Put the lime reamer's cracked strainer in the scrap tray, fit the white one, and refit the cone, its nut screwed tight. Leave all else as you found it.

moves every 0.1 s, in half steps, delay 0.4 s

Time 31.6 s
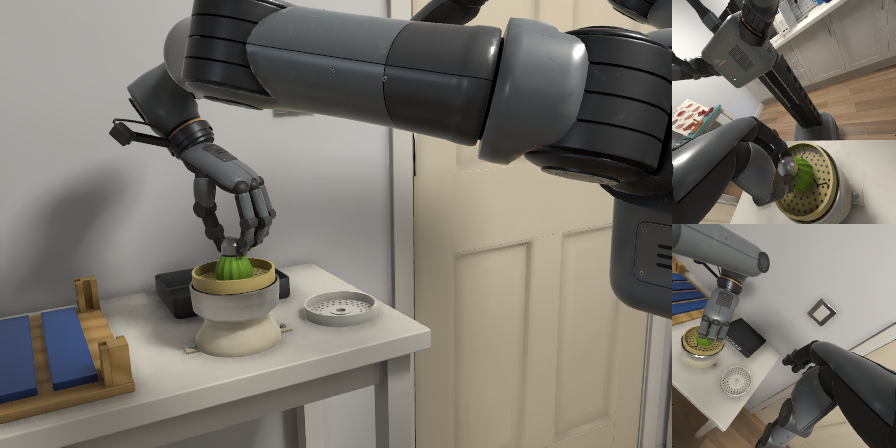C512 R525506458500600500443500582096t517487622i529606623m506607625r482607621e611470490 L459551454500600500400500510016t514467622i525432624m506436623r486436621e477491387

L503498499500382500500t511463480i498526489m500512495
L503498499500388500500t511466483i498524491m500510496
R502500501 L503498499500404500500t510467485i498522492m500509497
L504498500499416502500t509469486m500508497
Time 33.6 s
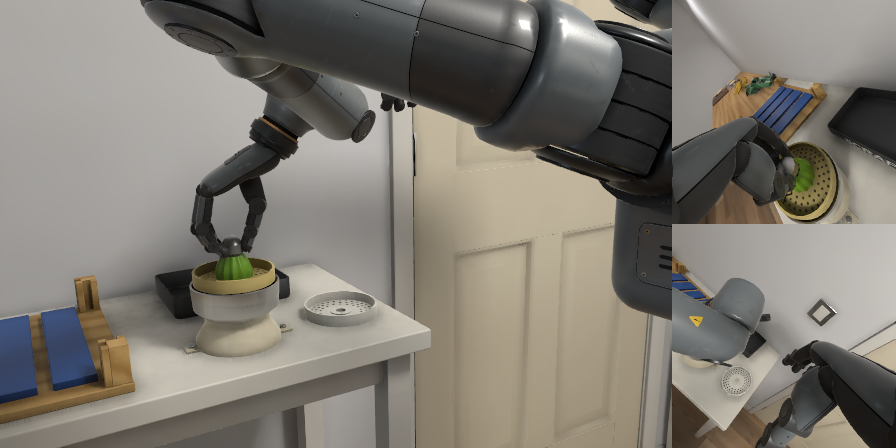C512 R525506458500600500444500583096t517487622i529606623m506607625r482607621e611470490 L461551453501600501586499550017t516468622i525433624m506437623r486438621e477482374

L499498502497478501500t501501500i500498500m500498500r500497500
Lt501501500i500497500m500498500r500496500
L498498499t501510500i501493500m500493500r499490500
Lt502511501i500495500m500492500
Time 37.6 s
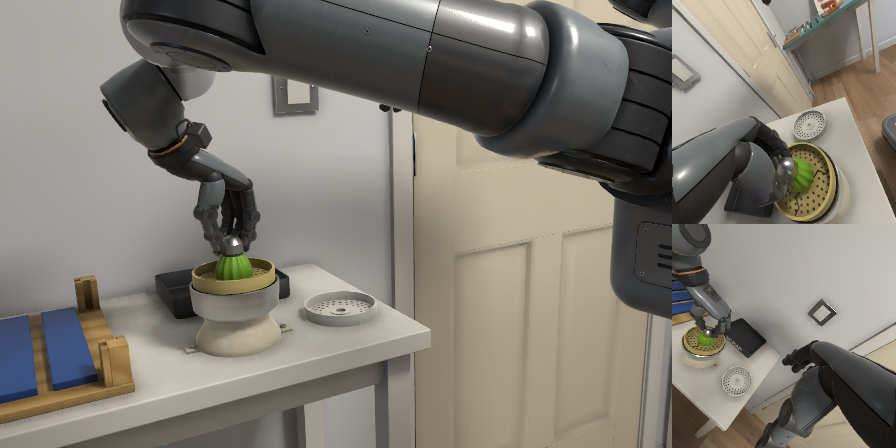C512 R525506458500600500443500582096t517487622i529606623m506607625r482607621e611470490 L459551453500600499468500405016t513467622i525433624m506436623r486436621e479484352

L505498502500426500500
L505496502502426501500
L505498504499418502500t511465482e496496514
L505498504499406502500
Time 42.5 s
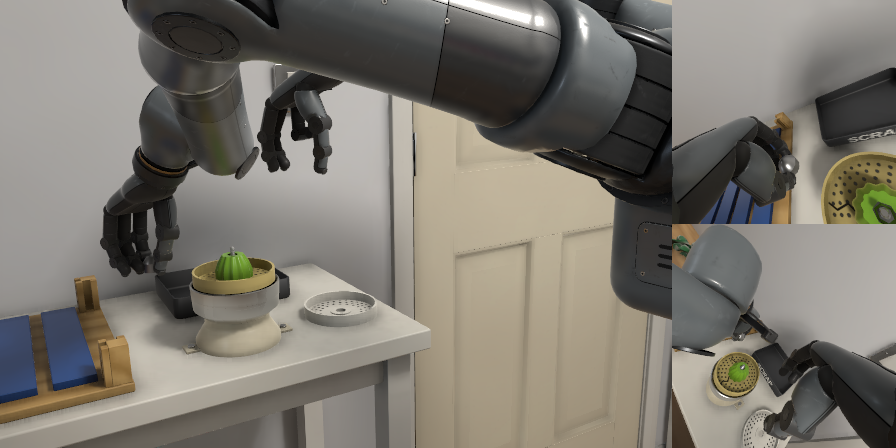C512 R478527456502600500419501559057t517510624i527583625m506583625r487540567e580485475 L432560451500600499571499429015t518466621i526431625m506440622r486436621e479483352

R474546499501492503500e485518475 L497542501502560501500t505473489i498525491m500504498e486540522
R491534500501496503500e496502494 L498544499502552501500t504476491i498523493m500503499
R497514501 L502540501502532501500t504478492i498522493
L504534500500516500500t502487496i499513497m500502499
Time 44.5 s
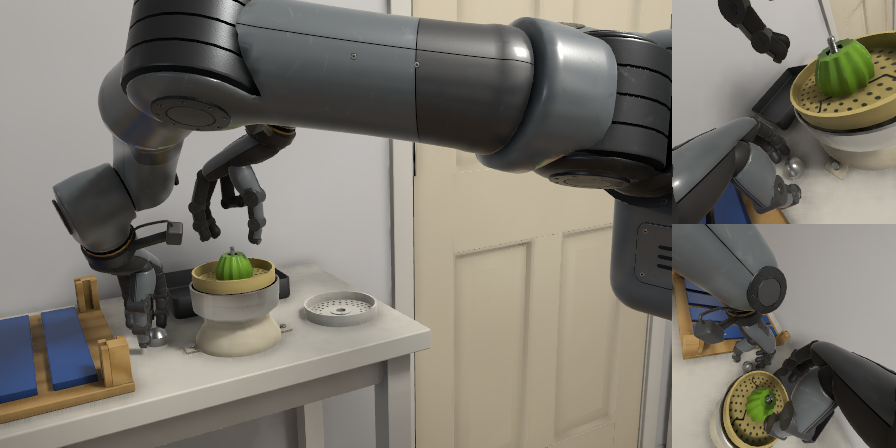C512 R460550454500600500411500546057t517510624i527583625m506583625r487540567e569497461 L430575451500600500505500400042t517483623i526423625m506424625r485424621e475493360

R500508500500498500500t500504500i500499500m500499500r500500499 L489410495500502500500t500491500i499508500m500505500r500505500
R499504502t500511499i500501500m500501499r500500497 L489420495t500490500i499509500m500505500
R498504504500498500500t501517497i500497499m500497498 L490440498t500497500i500505500m500505500r500505500
R498504504t501518497r500500497 L494464499t500498500i500503500m500505500r500505500
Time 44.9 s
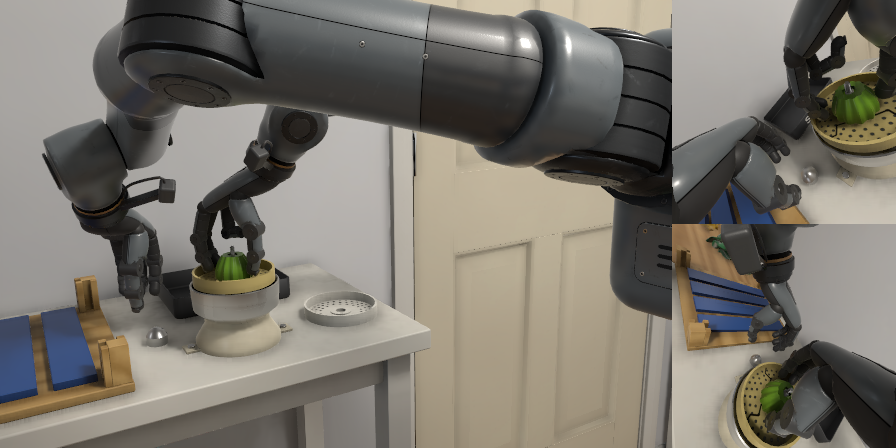C512 R460557454500600500411500546045t517514624i526575625m506575625r487540567e569500460 L428561450500600500505500400041t517482623i526425624m506425625r485425621e476489356

Rt501520496i499492498m500492498r500500497 L496482500i500501500m500501500
Ri499492499r500500497 Lt500493499i500504499m500501499
Rr500500497 Lt500501500i500499500m500501500r500501500
Rr500500497 Lt500496499i500503499m500503499
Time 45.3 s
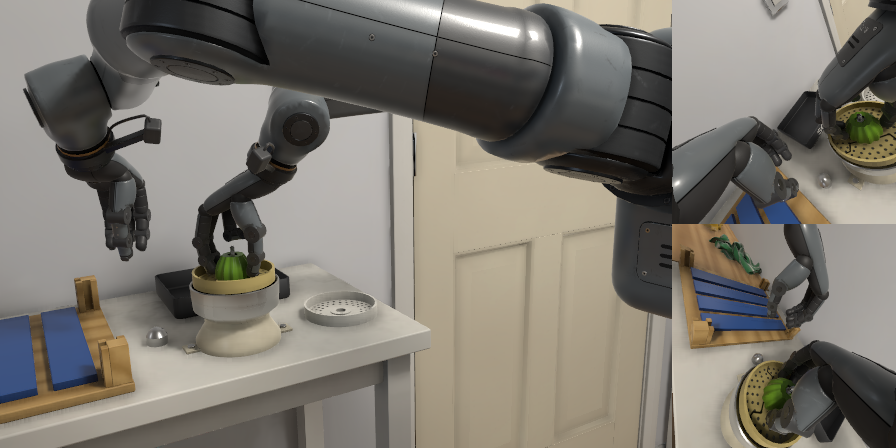C512 R460557453500600500411500545043t517517623i526576624m506576624r487540563e569500461 L427547449500600500505500400026t517475623i525433625m506432625r486432621e477486354

Lt500501501i500499501m500502501
Rr500501498 Lt500496500i500502500m500500499
L498502504t501490498i500505499m500502500
L498504505t500501500i500499500m500500501
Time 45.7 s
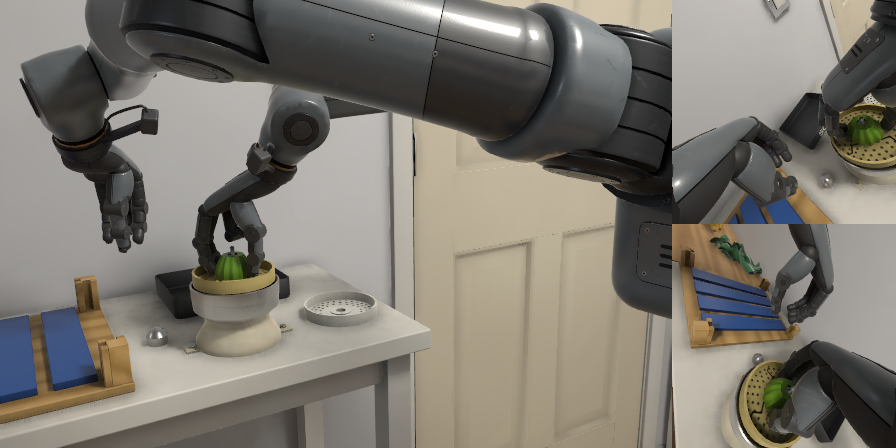C512 R460557453500600500411500545042t517517623i526575624m506575624r487540559e569500461 L427547449500600500505500400021t517471623i525435624m506434624r486434621e478486354

Rr500501499 Lm500500501
L499502502
hold
hold
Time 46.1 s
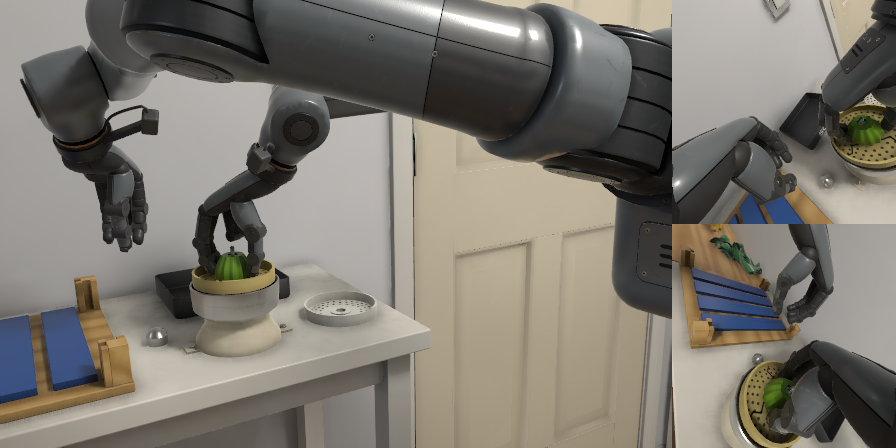C512 R460557453500600500411500545042t517517623i526575624m506575624r487541558e569500461 L427547450500600500505500400013t517466622i525438624m506435624r486434621e477486355

R498494504
R500480500
R500460500
R500440500e503468499
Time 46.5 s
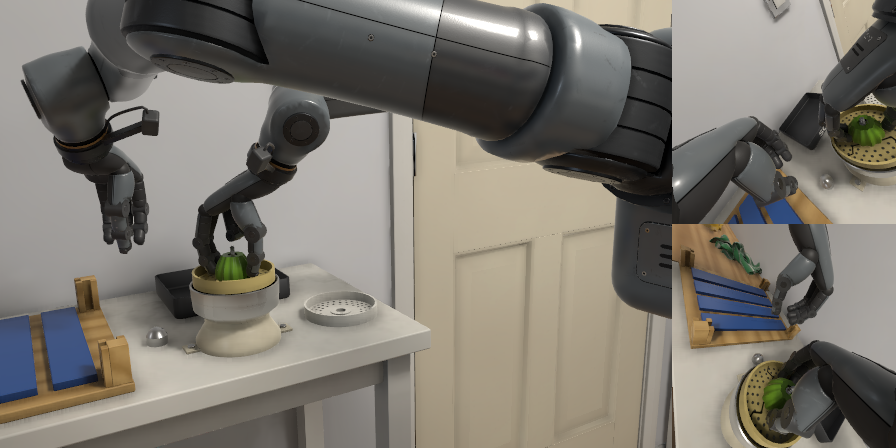C512 R460557453500600500411500545042t517517623i526575625m506575624r487542557e569500461 L427547450500600500505500400021t517472623i525434624m506434625r486434621e477486355

R500436500e502462495 L504498500500492500500
R499444502 L511498501500478500500
R506454507 L517496501499462502500
R517458516 L525494503497448501500
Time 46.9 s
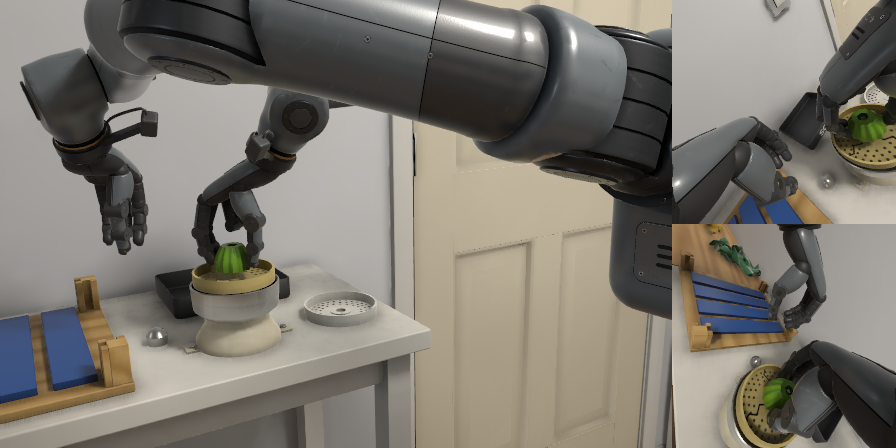C512 R460548453500600500411500545042t516517623i526575625m506576624r487542557e569496461 L426547450500600500505500400021t517472623i525434624m506434625r486434621e477486355

R537464535 L532494506500440500500
R560472561 L535494510500434500500
R576482579 L533494509500434500500
R584490585 L532496508500432500500e502492505
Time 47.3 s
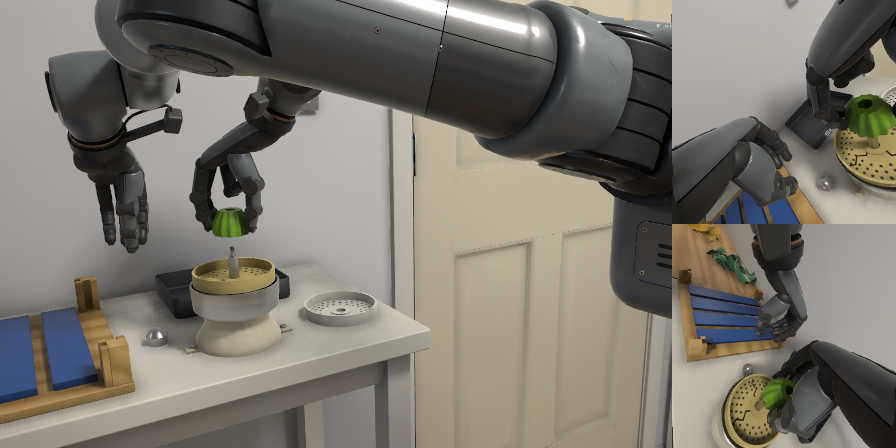C512 R463539455500600500411500545042t516517623i526575625m506576624r487542557e571490463 L430547450500600499536499407021t517472623i525434624m506434625r486434621e479485350

R584496585498502499500 L531498505500432500500
R584498585 L531498505502432501500
R584500585 L531502505500432500500
R584502585 L529506504500434500500
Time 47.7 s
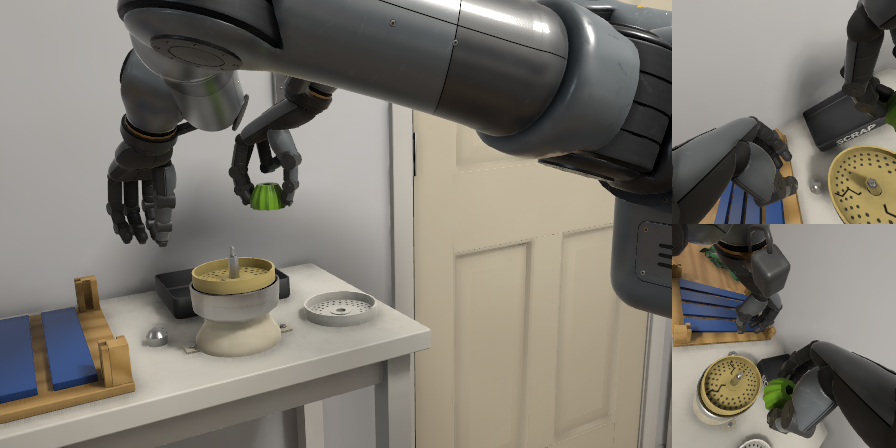C512 R477535470499600501411499545042t516517623i526575625m506576624r487542557e586485480 L437546451501600499572499431021t517472623i525434624m506434625r486434621e480484348

R586504586 L524510505500438500500
R586506586 L518516504498446499500
R582506581 L510518502498462499500e496494542
R575506576 L504520500500480500500
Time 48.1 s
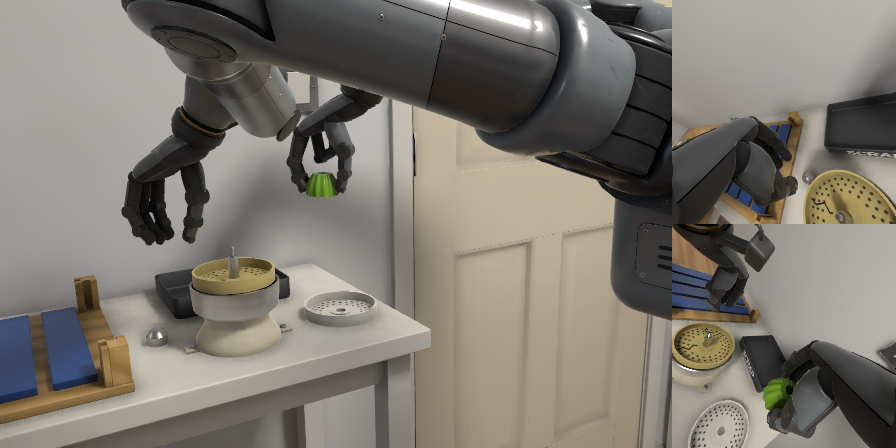C512 R498535490499600500411499546042t516517623i526575625m506576624r487542557e605484494 L444547452500600501598500480021t517472623i525434624m506434625r486434621e479483355

R560506561t503519497r500501499 L500514500500492500500
R542504539
R523502522
R509500509
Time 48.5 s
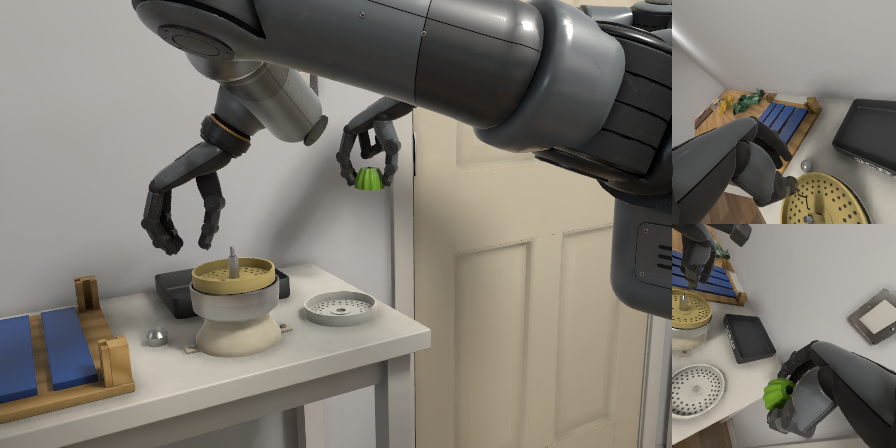C512 R515537508499600500411499546042t516517623i526575625m506576624r487542557e624487500 L446550453500600500600500504021t517472623i525434624m506434625r486434621e477482363

hold
hold
L501500498
R500500500
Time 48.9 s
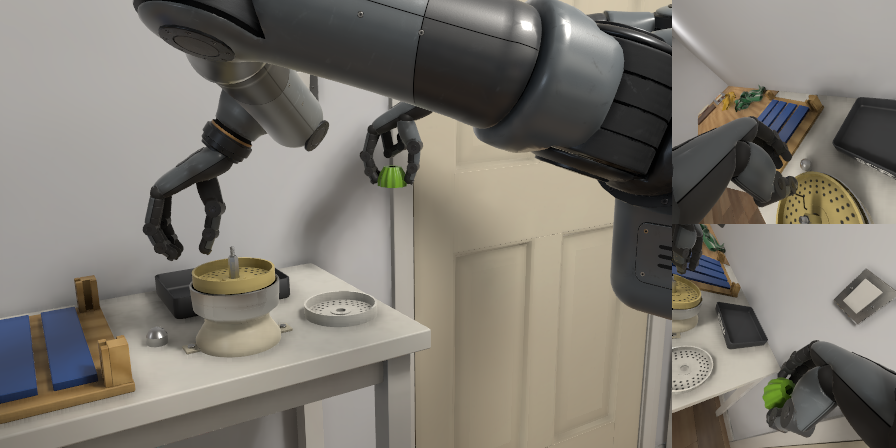C512 R519537512499600500411500546042t517518624i526576625m506576624r486543556e630488501 L446551453500600500600500505021t517472623i525434624m506434625r486434621e477482364

L500510500
L500526500m500501500
L500534500t500496500i500504500m500505500r500505500
L501530498
L501524498i500505500m500506500r500505500
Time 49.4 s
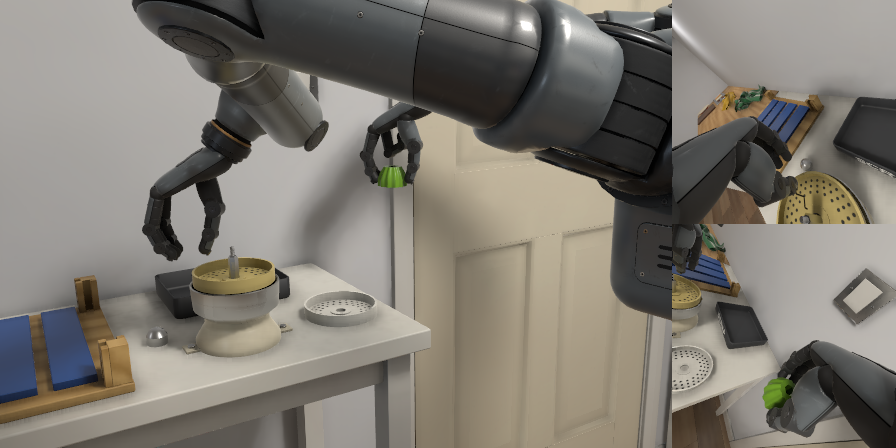C512 R519537512500600500411500546042t517518624i526576625m506576624r486543556e630488501 L446551453500600500600500505021t517472623i525434624m506434625r486434621e477483364

L500518500t500497500i500505500m500506500r500505500
L500510500t500497500i500505500m500506499r500505500
L500504500500498500500t500497500i500505500m500506499r500505500
Lt500497500i500505500m500505500r500505500
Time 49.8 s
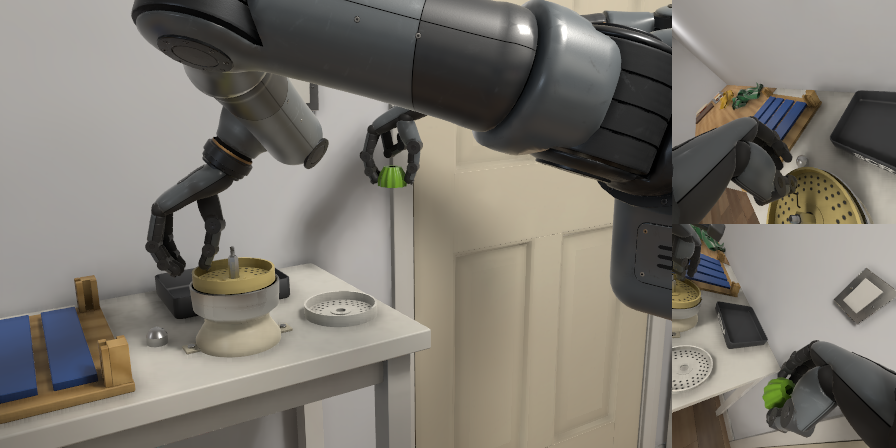C512 R519537512500600500411500546042t517518624i526576625m506576624r486543556e630488501 L446558453500600500600500505013t517468623i525438625m506439625r486438621e477485365

L500500500500500500500t500497500i500505500m500504500r500505500
L501498498500502500500t500497500i500505500r500504500
Lt500496500m500501500
Lt500494498i500504498m500502499r500505500
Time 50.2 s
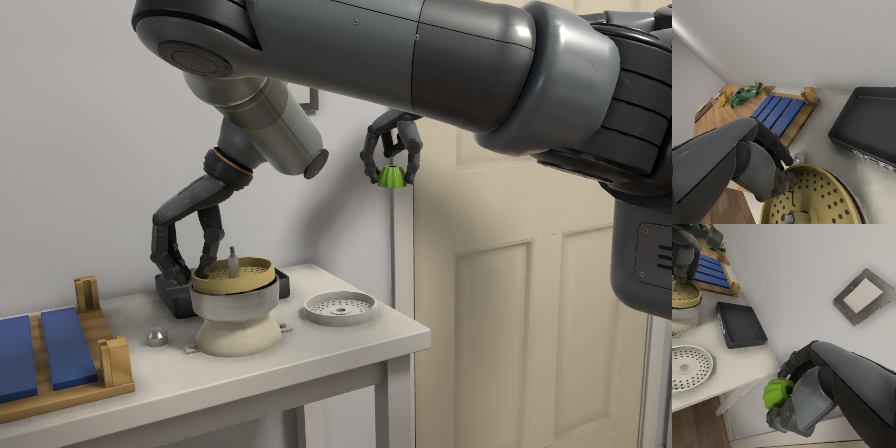C512 R519537512500600500411500546042t517518624i526576625m506576624r486543556e630488501 L446560453500600500600500505003t517465623i524444625m506447624r487444621e476485366

Lt502485494i499508496m500505497
Lt502480491i499511494m500507496
hold
Lt503481492i499511495m500508496
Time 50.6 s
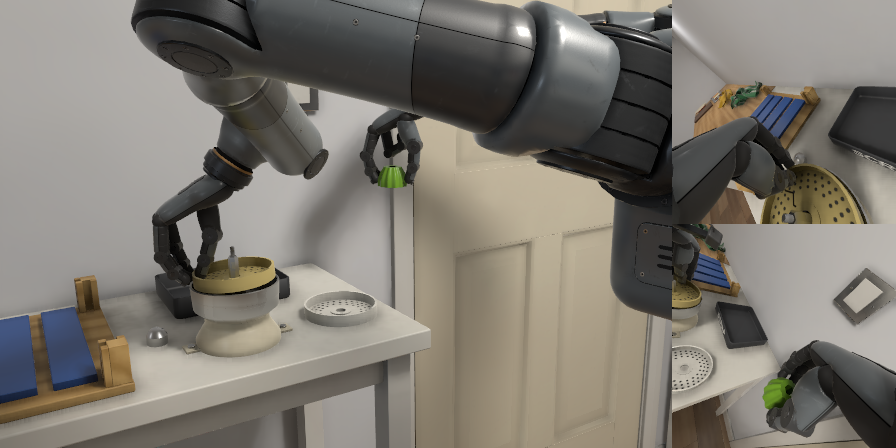C512 R519537512500600500411500546042t517518624i526576625m506576624r486543556e630488501 L446560453500600500600500505000t517463624i524448625m506448625r487449621e476485365

L503498499t503480492i499512495
hold
Lt503479491
Rt501519497 Li499513494m500509496
